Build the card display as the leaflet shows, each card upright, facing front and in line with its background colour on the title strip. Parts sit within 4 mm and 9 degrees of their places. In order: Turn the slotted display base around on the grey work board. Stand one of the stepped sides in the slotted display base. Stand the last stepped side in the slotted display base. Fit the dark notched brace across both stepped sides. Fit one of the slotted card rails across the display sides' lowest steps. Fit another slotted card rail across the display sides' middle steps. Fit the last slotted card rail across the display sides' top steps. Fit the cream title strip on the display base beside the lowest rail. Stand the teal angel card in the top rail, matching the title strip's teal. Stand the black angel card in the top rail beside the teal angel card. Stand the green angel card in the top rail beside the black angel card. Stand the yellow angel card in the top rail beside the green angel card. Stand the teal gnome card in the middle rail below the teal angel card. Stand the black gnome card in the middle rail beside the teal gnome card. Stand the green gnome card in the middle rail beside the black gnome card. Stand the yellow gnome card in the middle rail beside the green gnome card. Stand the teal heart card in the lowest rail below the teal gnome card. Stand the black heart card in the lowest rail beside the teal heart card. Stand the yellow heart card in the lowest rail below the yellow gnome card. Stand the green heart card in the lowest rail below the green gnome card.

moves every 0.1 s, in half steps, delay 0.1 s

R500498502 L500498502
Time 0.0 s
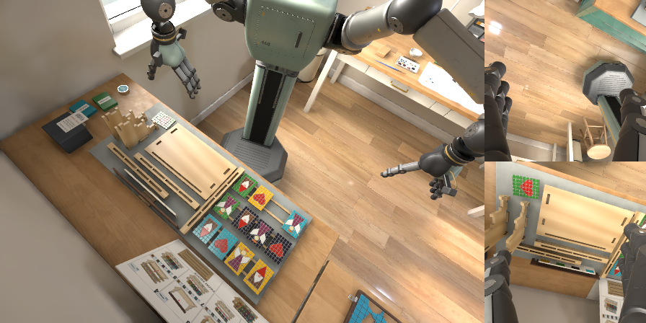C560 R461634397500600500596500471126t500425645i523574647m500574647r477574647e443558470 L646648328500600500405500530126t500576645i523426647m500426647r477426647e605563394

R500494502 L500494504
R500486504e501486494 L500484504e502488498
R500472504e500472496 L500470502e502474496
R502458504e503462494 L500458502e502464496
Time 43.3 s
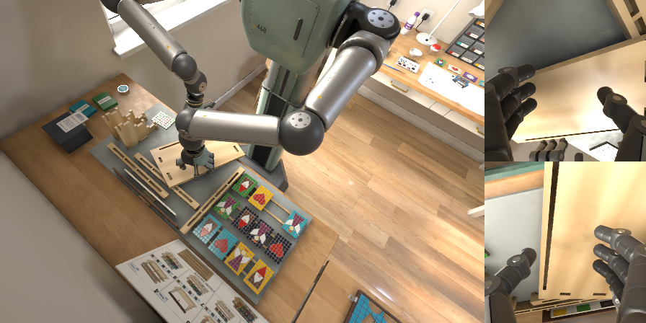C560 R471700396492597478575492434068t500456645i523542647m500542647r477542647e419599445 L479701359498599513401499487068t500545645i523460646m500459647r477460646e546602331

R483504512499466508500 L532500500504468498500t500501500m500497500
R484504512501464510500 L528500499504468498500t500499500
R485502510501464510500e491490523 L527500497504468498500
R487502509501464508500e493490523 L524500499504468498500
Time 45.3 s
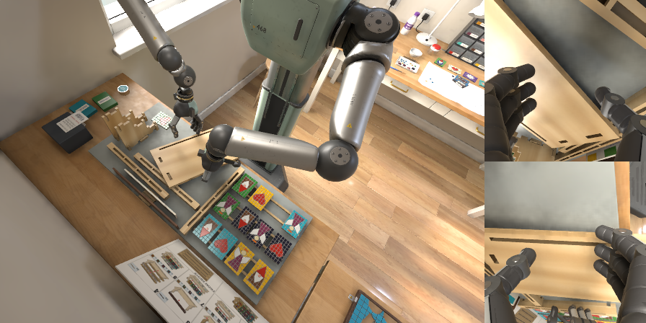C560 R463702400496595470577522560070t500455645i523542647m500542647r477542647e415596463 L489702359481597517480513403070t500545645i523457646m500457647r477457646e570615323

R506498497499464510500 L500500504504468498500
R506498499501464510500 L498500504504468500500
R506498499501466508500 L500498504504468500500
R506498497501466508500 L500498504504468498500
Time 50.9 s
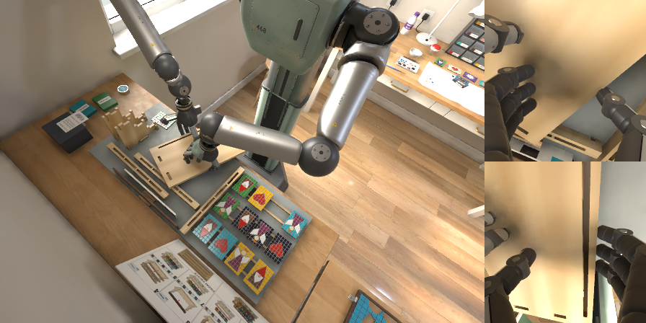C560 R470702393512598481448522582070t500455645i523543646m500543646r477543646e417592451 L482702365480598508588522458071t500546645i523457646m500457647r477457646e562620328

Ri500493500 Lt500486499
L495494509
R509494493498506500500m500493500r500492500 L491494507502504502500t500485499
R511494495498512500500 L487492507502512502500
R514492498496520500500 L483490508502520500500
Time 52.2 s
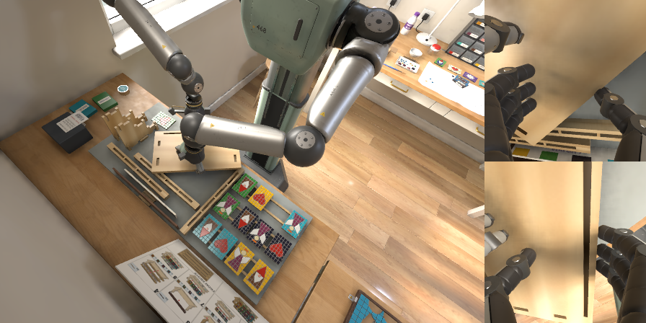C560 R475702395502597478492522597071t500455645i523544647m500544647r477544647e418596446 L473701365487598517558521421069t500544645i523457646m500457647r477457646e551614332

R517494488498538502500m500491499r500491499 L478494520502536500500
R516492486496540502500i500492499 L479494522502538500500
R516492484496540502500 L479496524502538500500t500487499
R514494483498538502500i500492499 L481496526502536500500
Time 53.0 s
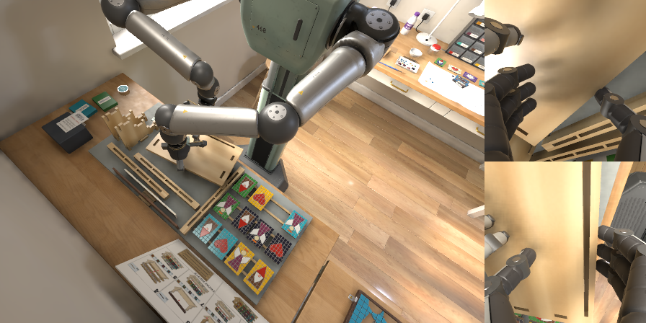C560 R482702394490598481545522586071t500455645i523543646m500544647r477544647e426600429 L463701370497598521507521403069t500545645i523457646m500457647r477457646e534607343

R504502484498522502500i500491500m500491499r500490499 L497504522502520498500e472488529
R502510486496516502500m500490499 L500512518502514498500
R499516488498510504500 L504520517502508500500
R497520492r500490499 L509526513
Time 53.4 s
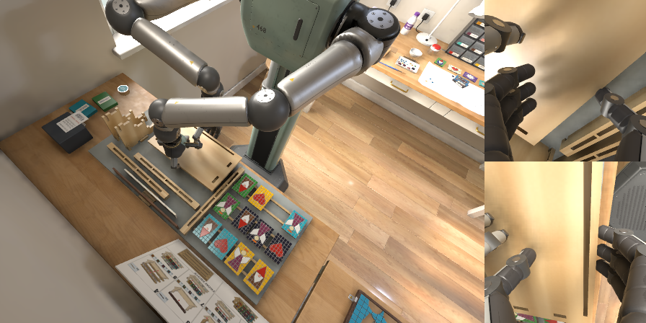C560 R484703393487598482559522578070t500455645i523543647m500543646r477543647e430602424 L460703372501598522490522403070t500545645i523457646m500457647r477457646e528604348

R495520489 L509526511500500498500
R495518491 L509524513
R495512491 L507518513
R495506491 L509510511
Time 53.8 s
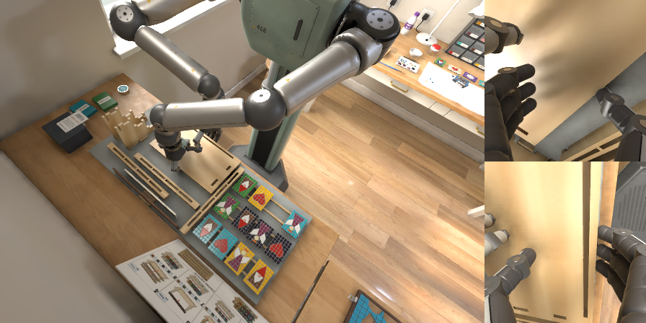C560 R484709393486598483560522577070t500455645i523543647m500543646r477543647e431606424 L460709372501598521489521403070t500545645i523457646m500457647r477457646e527607351

R495504489m500491500 L509504513t500486498
L509504513
hold
hold
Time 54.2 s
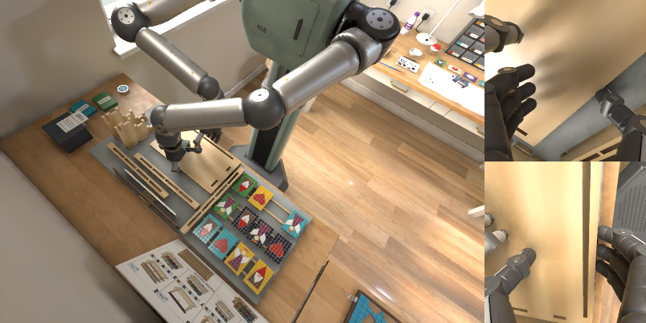C560 R484710393486598483560522577070t500455645i523543647m500543646r477543646e431607424 L460710372501598520489520403069t500544645i523457646m500457647r477457646e527608352

R495496489496502502500i500492499 Lt500487499
hold
R497496492 L509502511
R500496496 L503502506t500488499
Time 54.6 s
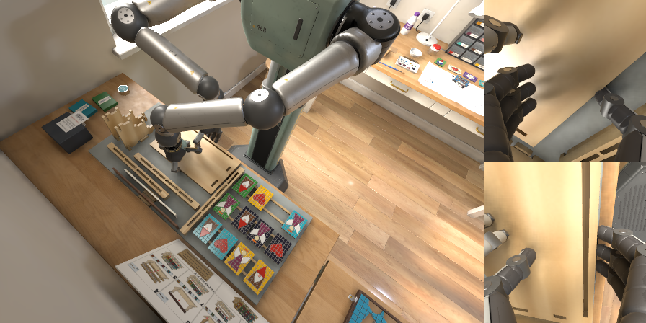C560 R484710393486598483560522577070t500455645i523542646m500543647r477543646e431608425 L460710372501598520489520403069t500544644i523457646m500457647r477457646e527608352

R504496500r500491500 L500500502
R507496505m500493500r500492500 L496500498t500489500
R509494507i500495500r500494500e501496494 L495498493t500491500
R506486505i500498501m500497500r500497500e501488494 L498488496502500500500t500495500
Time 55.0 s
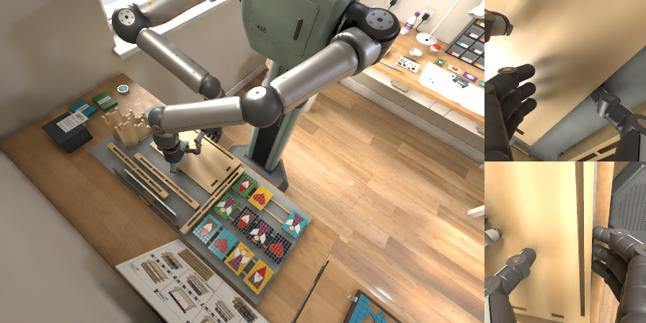C560 R485710394486597482561523576065t500455645i523537646m500538647r477538647e431608424 L459711371501598521489521403063t500538644i523457646m500457647r477457646e525608354

R502476502i500503501m500500499r500499500e496482496 L502474498t500499500
R496464500500504500500i500506501m500502500r500501500 L513460491t500502500
R488454499500510498500t500501500i500498500m500497500r500496500 L525452477498498502500t500504500i500503500m500503500r500503500
R474452499500518496500t500505500i500492500m500494500r500494500e478440514 L543452459496498504500t500509500i500499500m500499500r500499500
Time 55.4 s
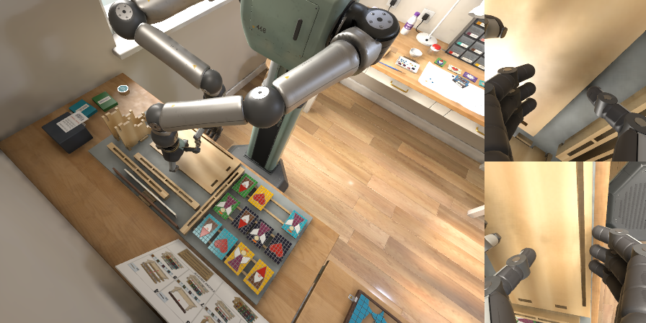C560 R484704394486597482562523575064t500455645i523540647m500537646r477536647e431604423 L460705369501598522489522403061t500536645i523457646m500457647r477457646e526606351

R460458497503526494500t500508500i500488500m500491500r500491500e473432523 L561458447495498506500t500512500i500495500m500496500r500495500
R450462494503532494500t500511500i500488500m500489500r500490500 L573462440495498507500t500514500i500491500m500491500r500491500
R446464496501534492500t500512500i500488500m500489500r500493500 L584464437495498507500t500514500i500489500m500489500r500489500
R444466498501536492500t500512500i500494500m500495500r500495500 L589466444493498505500t500513500i500489500m500488500r500489500
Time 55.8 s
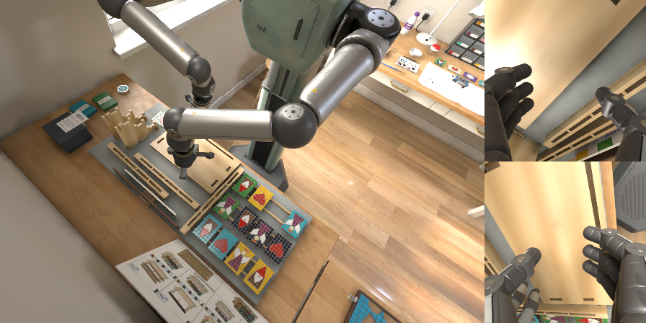C560 R474695393487598486577519561046t500463645i523527647m500527647r477527647e426593428 L473696357496598517490517402077t500548645i523452647m500452647r477452647e541600334

R442466497501536492500t500512500i500495500m500496500r500495500 L590464452493498505500t500513500i500489500m500488500r500489500
R442466497501536494500t500507498i500495499m500496499r500495499 L595464459493498505500t500513500i500488500m500489500r500489500e600470449
R444468498501536494500t500501500i500498500m500499500r500499500 L598464467493498507500t500513500i500488500m500489500r500488500
R442466495501536492500t500502500m500499500r500499500 L603462476493498507500t500513500i500488500m500490500r500488500
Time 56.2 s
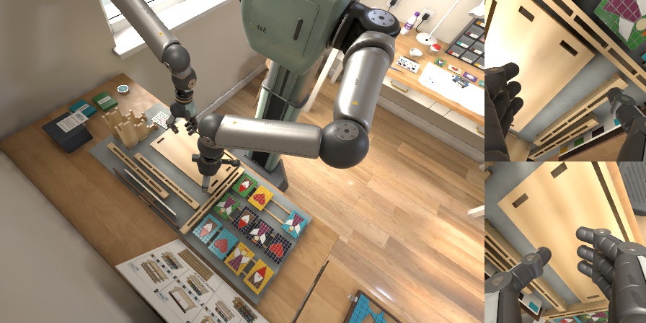C560 R461688393489599489592514537029t500475645i523520647m500521646r477521646e419587441 L493688346491599512491511401106t500562645i523438647m500438647r477438647e564595320

R442466495501536492500t500506499i500498499m500498500r500498500 L605464484493496505500t500509501i500490500m500490500r500493501
R442466497501536494500t500515495i500493497m500493498r500493498 L604466492493496505500t500504501r500494500
R442466497501536494500t500502500i500501500m500501500r500501500 L605466500493498505500t500504500
R442466497501536492500m500502501r500502501 L602468508493498505500
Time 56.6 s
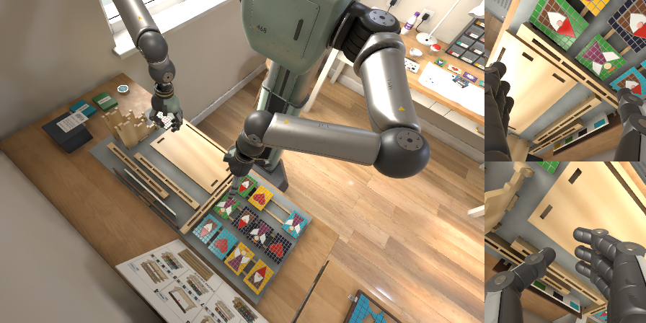C560 R448681392493599492599508511018t500482643i523517645m500517645r477518646e416583452 L515681343485599506493506400126t500573646i523426647m500426647r477427647e589590314

R442468497501534492500 L593472511493498505500
R440468497501536492500e497480524 L571478510
R442468497501536492500e503472510 L547486509498500502500
R440472497503536494500e501472508 L523492507
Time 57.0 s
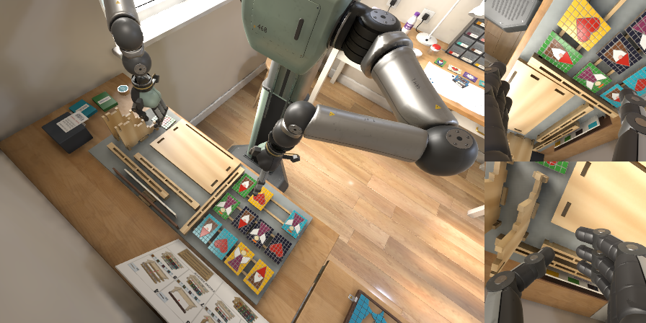C560 R435674391498600494599501483025t500478645i523521647m500521647r477521647e415579460 L533675344482598502494501400126t500576645i523426647m500426647r477426647e610587315

R440478497501534494500e501484508
R440486497501534492500
R442496499501536492500
R446504500501534494500
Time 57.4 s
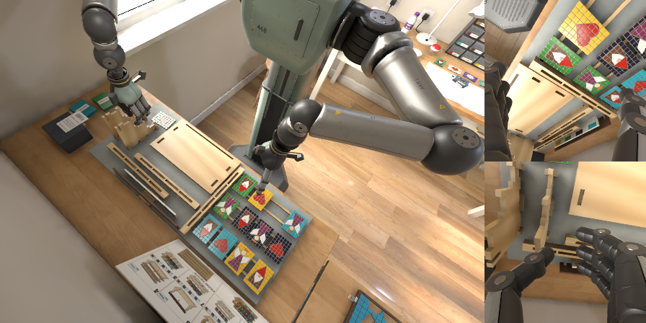C560 R422670390503600495590496458025t500478645i523521647m500521647r477521647e415575463 L535675345482598502494501400126t500576645i523426647m500426647r477426647e614587316

R452508498501530494500
R464506498500524496500
R476504499500516498500
R490502501
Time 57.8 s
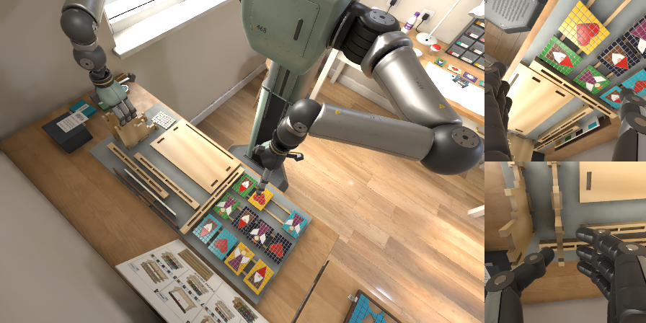C560 R412672389506600495579492440025t500478645i523521647m500521647r477521647e415577463 L535675345482598502494501400126t500576645i523426647m500426647r477426647e613587315

hold
hold
R504504502
R504514502
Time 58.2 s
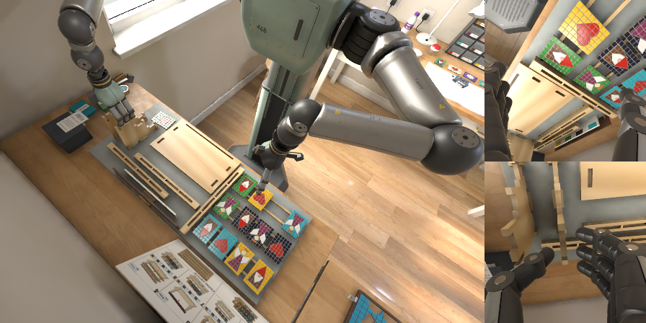C560 R411672389506600495578492439025t500478645i523521647m500521647r477521647e415578463 L535675345482598502494501400126t500576645i523426647m500426647r477426647e613587315

R502528504498500500500
R502540502t500501500i500498500m500498500r500497500
R502554504t500504500i500495500m500495500r500495500
R502560502e502524482
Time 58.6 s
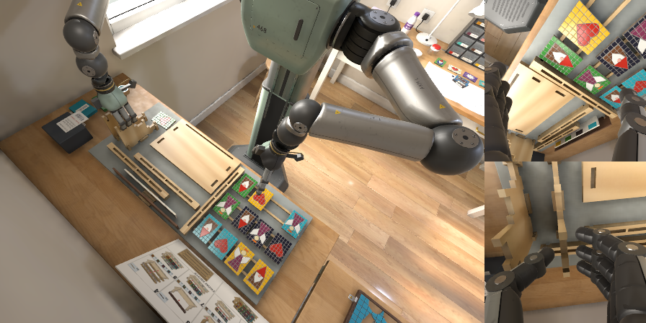C560 R411679390506600494578492439024t500478645i523520647m500520647r477520647e415581463 L535675345482598502494501400126t500576645i523426647m500426647r477426647e613587315

R502558502t500502499i500499499m500498499r500498499e500520482
R502550500t500510497i500495498m500494498r500494498
R502534502t500502500i500499500m500499500r500499500
R504520502t500504499i500497500m500497500r500497500
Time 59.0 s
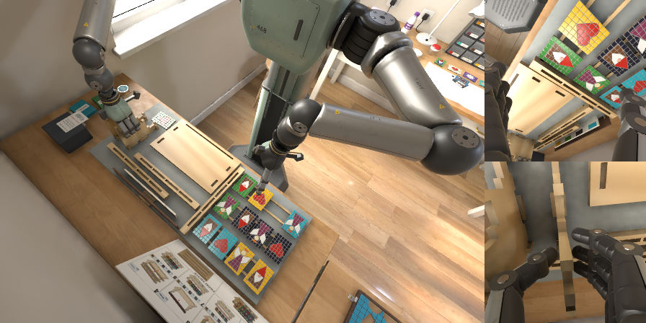C560 R411692390506600495578492439013t500484643i523515645m500514646r477514646e415586460 L535675345482598502494501400126t500576645i523426647m500426647r477426647e613587315

R502510502t500497502i500501501m500501501r500501501
R502504502t500501501i500498500m500497500r500497500
Rt500502501i500496500m500496500r500496500
Rt500504500i500496500r500495500
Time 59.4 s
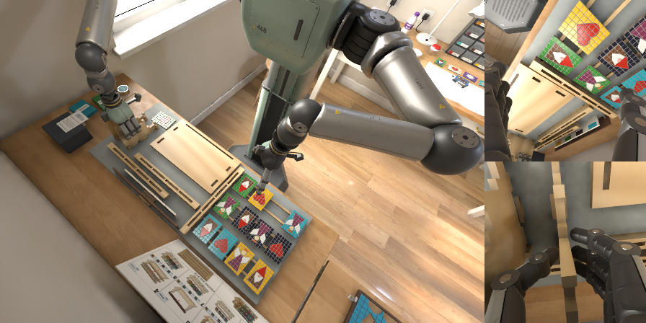C560 R411694390506600494578492439011t500484645i523514646m500513646r477513647e415588459 L535675345482598502494501400126t500576645i523426647m500426647r477426647e613587315

Rt500504500i500496500m500496500r500495500
Rt500499500i500496500m500496500r500495500
Rt500499500i500496500m500501500r500500499
R502500502i500496500m500501500r500501499
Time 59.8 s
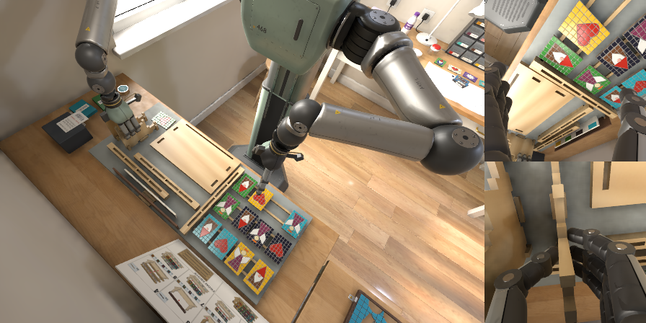C560 R411694390506600494578492439007t500485645i523510646m500510647r477509647e415588459 L535675345482598502494501400126t500576645i523426647m500426647r477426647e613587315

Rt500503499i500499500m500499500r500498499
Rt500513495i500495498m500493498r500492498
R502494500t500523489i500490495m500487495r500487495
R502484500t500527485i500486493m500485493r500485493
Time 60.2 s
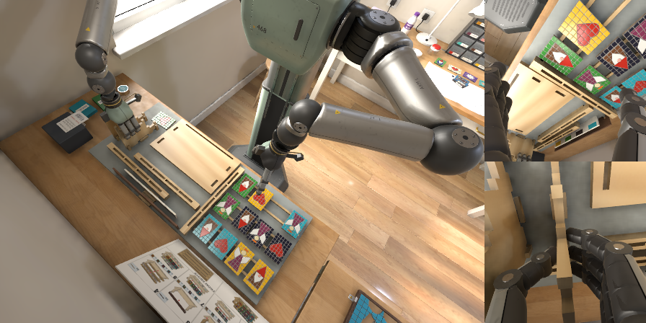C560 R411694390506600494578492439005t500486645i523509647m500509646r477508646e415588459 L535675345482598502494501400126t500576645i523426647m500426647r477426647e613587315

R504470500r500485493
R510460499i500486493
R525458491502500500500
R547466479504500500500t500525486
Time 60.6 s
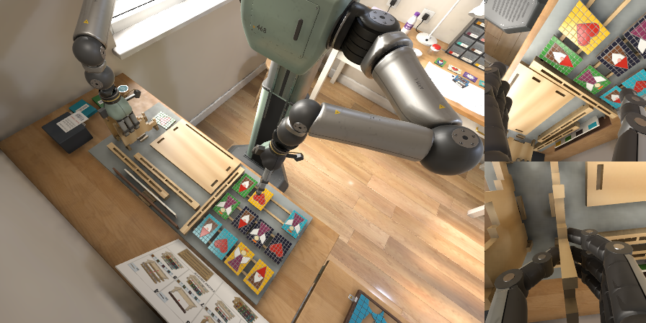C560 R412688389506600494578492438003t500488644i523508646m500508646r477508646e415585460 L535675345482598502494501400126t500576645i523426647m500426647r477426647e613587315

R568480466504500502500
R585492457506500505500
R596498455507500505500e519498420
R600500453506498505500e526496414
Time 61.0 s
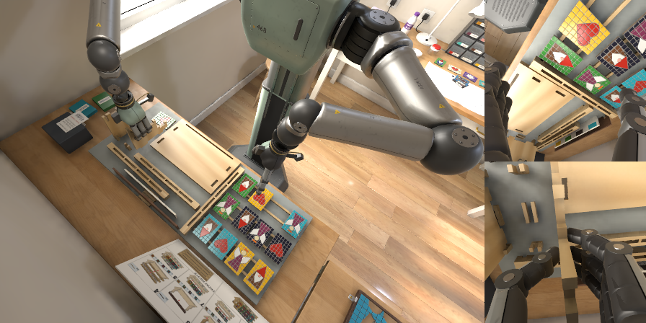C560 R428685381504600498579496438003t500488644i523508646m500508646r477508646e416584452 L535675345482598502494501400126t500576645i523426647m500426647r477426647e613587315

R598500455506498505500
R598498455506500505500e541498408
R598500453506500505500e552488401 Le496496502
R596500455506498505500e555490406
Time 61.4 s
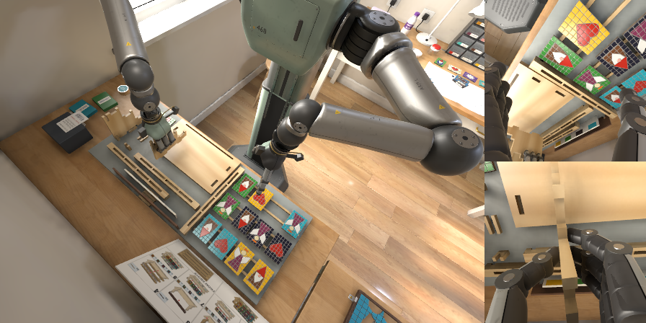C560 R449685371500600503579502439003t500488644i523508646m500508646r477508646e423583433 L535675345482598502494501400126t500576645i523426647m500426647r477426647e613587315

R598498453506498505500e567488405
R596500455506500505500e577488408
R596498455506500505500e580492415 L502498502
R596496455506500503500e592488418
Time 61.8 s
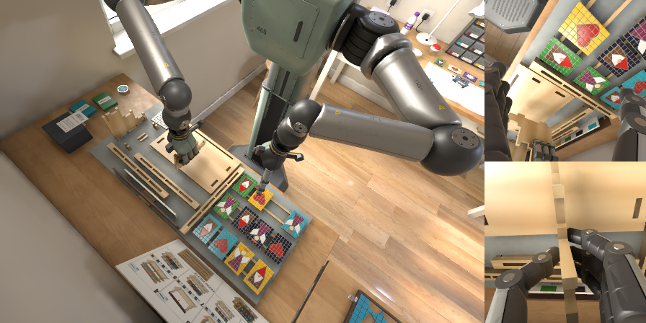C560 R470685360496600507579507439003t500488644i523508646m500508646r477508646e437580413 L535675345482598502494501400126t500576645i523426647m500426647r477426647e613587315

R596500455506498505500e602494421
R594500454506498505500e600506433
R585502459504500504500i500485493r500484493
R570508468504500504500
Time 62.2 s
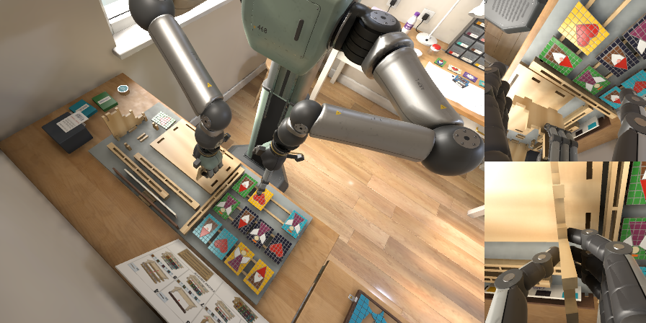C560 R492686349493599512579513441003t500488644i523508646m500508646r477508646e458579396 L535675345482598502494501400126t500576645i523426647m500426647r477426647e613587315

R549510477
R527512491
R510508499
R500502502500500500500
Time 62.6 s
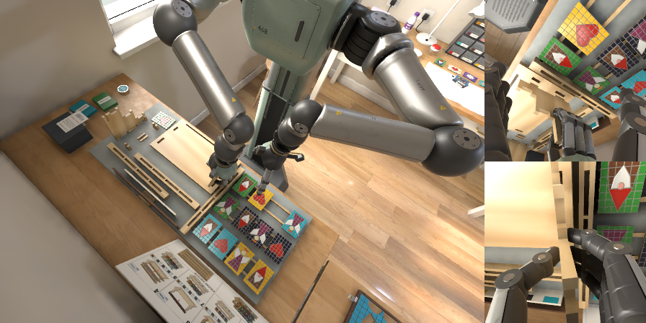C560 R501688345491599514579515441003t500488644i523508646m500508646r477508646e471583390 L535675344481598502494501400126t500576645i523426647m500426647r477426647e613587315

hold
hold
hold
hold
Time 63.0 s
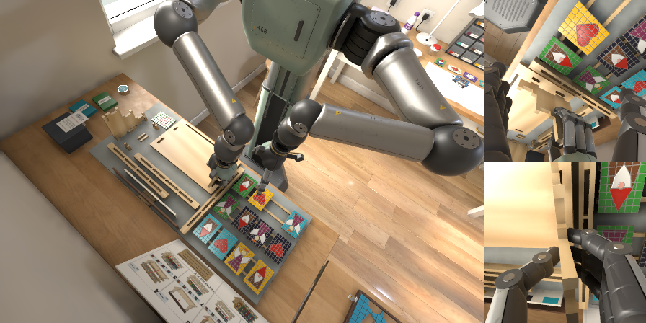C560 R501689345491599514579515441003t500488644i523508646m500508646r477508646e472584389 L535675345482598502494501400126t500576645i523426647m500426647r477426647e613587315

hold
R497498506
Rt500524487r500484492
hold
hold
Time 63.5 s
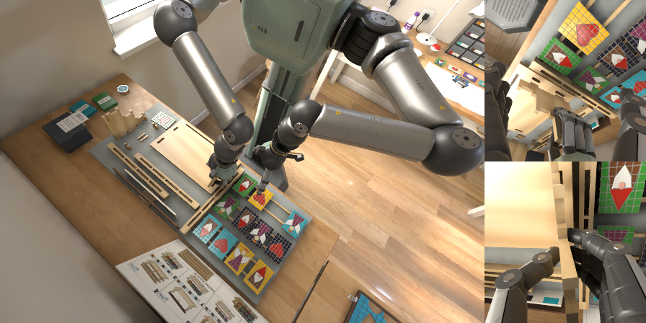C560 R501689345491599514579515441003t500488644i523508646m500508646r477508646e471584390 L535675345482598502494501400126t500576645i523426647m500426647r477426647e613587315

R500506504500498500500
R502512504498496498500
R502512504
R500508504
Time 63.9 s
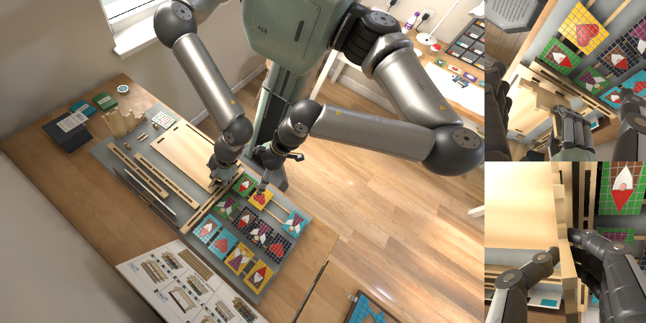C560 R501691345492599513580514442003t500487644i523508646m500508646r477508646e471584390 L535675345481598502494501400126t500576645i523426647m500426647r477426647e613587315

R500504498
R500500496
R504500500494500503500
R507500509489500507500
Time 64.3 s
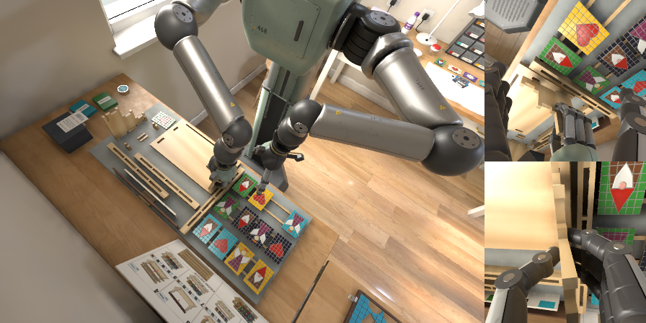C560 R501692344492599513580514442003t500487644i523508646m500508646r477508646e472586389 L535675345481598502494501400126t500576645i523426647m500426647r477426647e613587315

R505498511491502505500
R499496508494504497500
R489498511489502487500
R482500518484500478500
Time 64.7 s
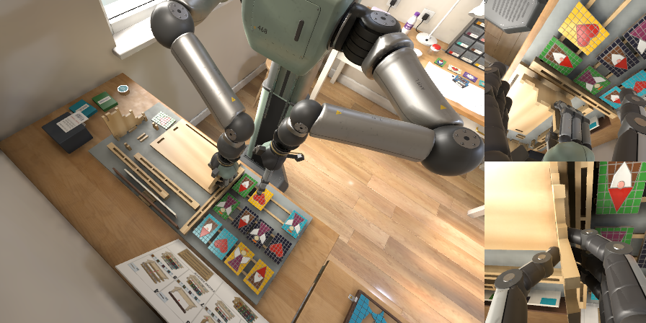C560 R502692345491599507579511440003t500488644i523508646m500508646r477508646e469585390 L535675345481598502494501400126t500576645i523426647m500426647r477426647e613587315

R479500522482500478500
R482500518484500480500e433502543
R491500511
R499500506
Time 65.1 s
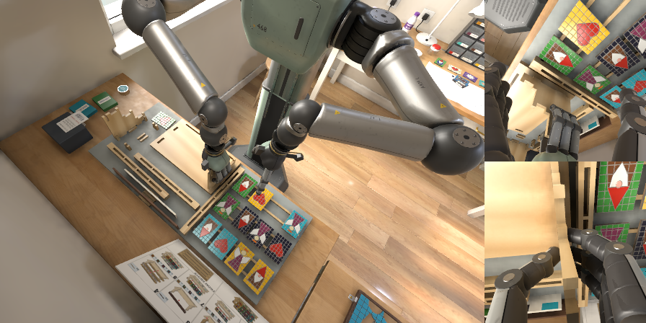C560 R497692348506600495579492440003t500487644i523508646m500508646r477508646e451585400 L534674345482598502494501400126t500576645i523426647m500426647r477426647e613586315

R504502502500500500500
hold
R498498504t500518491i500488494m500489495r500487494
R495502506498500498500t500506497i500496498m500496498r500495498
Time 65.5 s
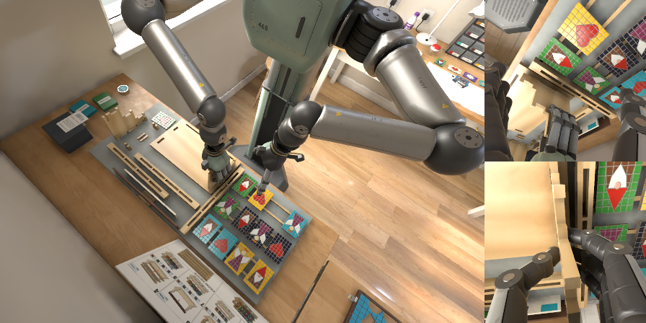C560 R498693348506600495580492440003t500487644i523508646m500508646r477508646e450585401 L535675344481598502494501400126t500576645i523426647m500426647r477426647e613586315

R495504507t500499500i500501500m500501500r500501500
R497502506498500498500
Ri500501500m500501500r500501500
Rt500500499i500501500m500501500r500501500
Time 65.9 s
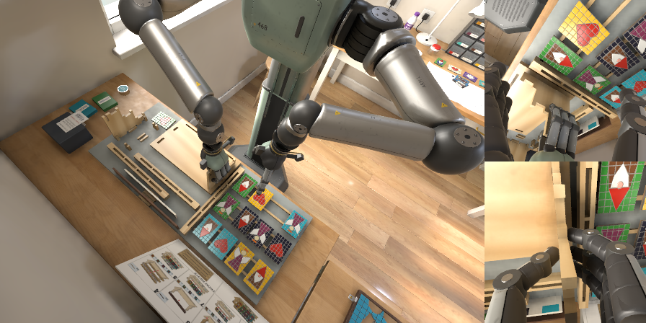C560 R497693349508599493579490440007t500485645i523510647m500510646r477509647e449586402 L535675345481598502494501400126t500576645i523426647m500426647r477426647e613586315

R500496504t500497500i500503500m500503500r500503500
R500488504t500493500i500508500m500508500r500509500
R500476504i500507500m500507500r500508500
R500456502t500496500
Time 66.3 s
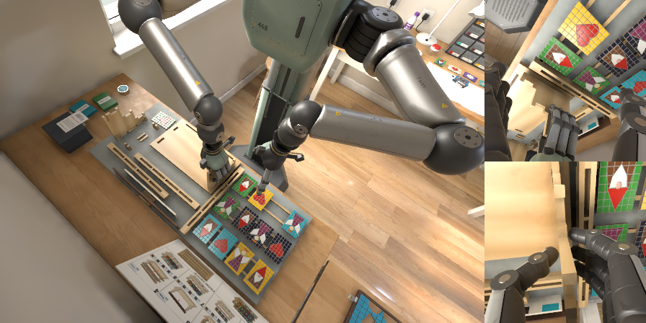C560 R497692349508599493579490440015t500482644i523515647m500514646r477514647e448586402 L535675344481598502494501400126t500576645i523426647m500426647r477426647e613586315

R498440502t500499500r500502500
R498434504t500501500
R493436505
R476444513e484458518
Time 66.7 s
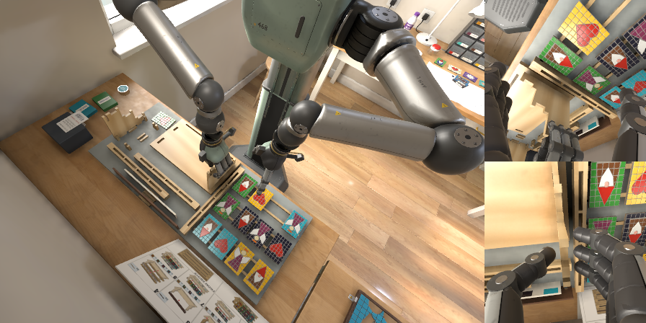C560 R497679349508599493579490440021t500480644i523518647m500518647r477518647e447579404 L535675345481598502494501400126t500576645i523426647m500426647r477426647e613586315

R457458525t500498501i500502500m500503500r500503500e470466531
R433476539i500503500
R416490547
R408498550502502500500t500498500
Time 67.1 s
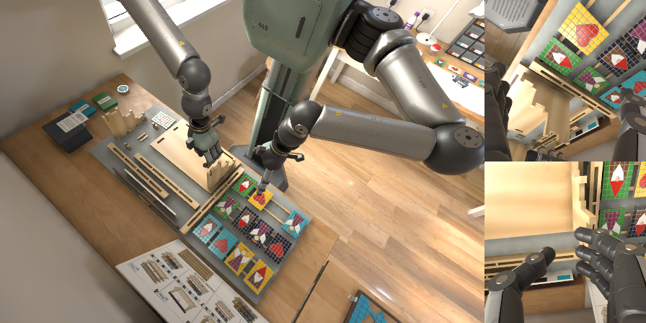C560 R486672355508599493579490440024t500479645i523520647m500520647r477520647e439572411 L535675344481598502494501400126t500576645i523426647m500426647r477426647e613586315

R407498552e448492568
R409498552e454490569
R407498552e458494572
R408500550e464494570
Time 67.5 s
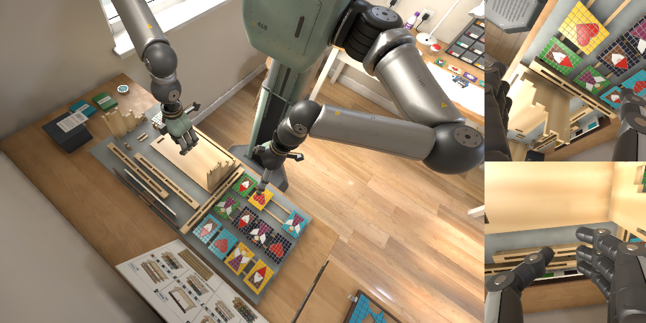C560 R465672365507600493579490439026t500477645i523521647m500521647r477521647e427570427 L535675345481598502494501400126t500576645i523426647m500426647r477426647e613586315

R406498550
R408498550
R407498552
R408498550
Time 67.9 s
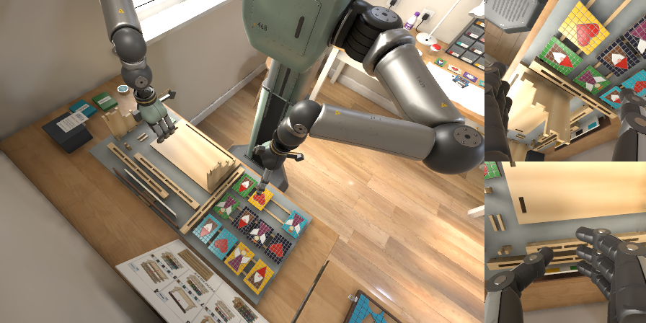C560 R444672376507600493579490439026t500477645i523521647m500521647r477521647e420570443 L535675345481598502494501400126t500576645i523426647m500426647r477426647e613586315

R408498550502502502500e485500557
R407498552e490496549
R408498550e493498545
R408500550e495500540
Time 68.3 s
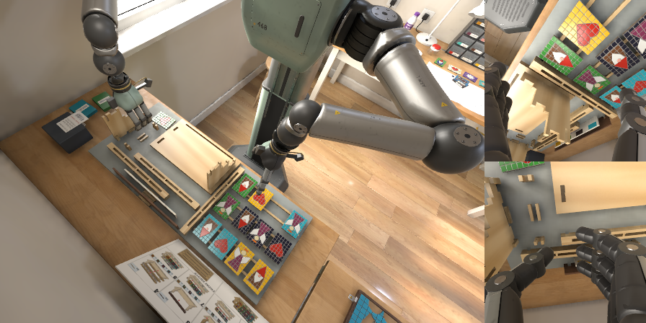C560 R424672387507600494579491439026t500477645i523521647m500521647r477521647e416570458 L535675345482598502494501400126t500576645i523426647m500426647r477426647e613586315

R408498550e496506536
R412498546e494522534
R421500543502500500500
R440500535
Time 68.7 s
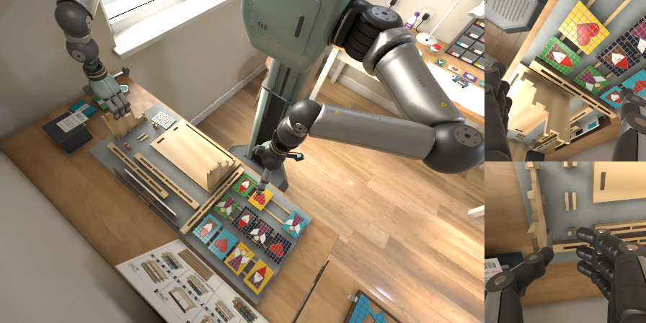C560 R404672397507600494578491439026t500477645i523521647m500521647r477521647e415571468 L535675345482598502494501400126t500576645i523426647m500426647r477426647e613586315

R463498522
R485496510
hold
R504498500
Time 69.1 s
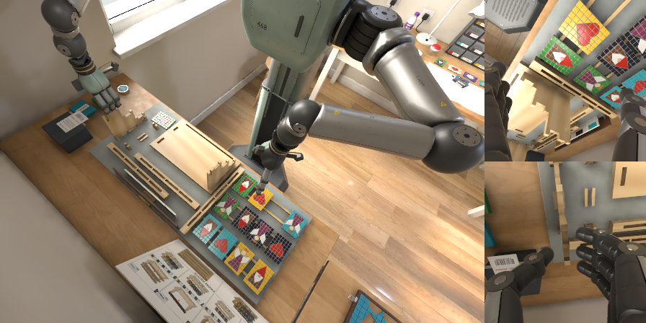C560 R396672401507600495578491439026t500477645i523521647m500521647r477521647e415573470 L535675345482598502494501400126t500576645i523426647m500426647r477426647e613586315

hold
hold
hold
R504498500
R504498498
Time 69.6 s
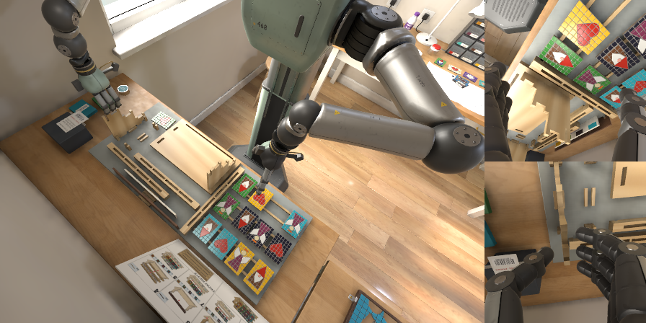C560 R396672401507600495578491439026t500477645i523521647m500521647r477521647e415573470 L535675345482598502494501400126t500576645i523426647m500426647r477426647e613586315

R504498498
hold
hold
hold
R502504502e500514498
